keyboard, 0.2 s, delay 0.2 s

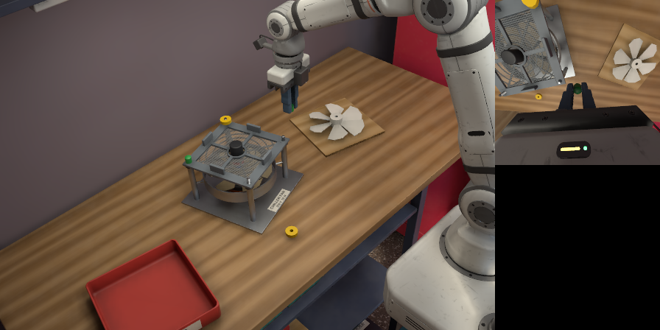R 38 736 1033, 0 100 -1, 62 1 78, 15. Camera 941, -6 66 74, 100 9 0

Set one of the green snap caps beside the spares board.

> d5 f43 w10 e2 x15
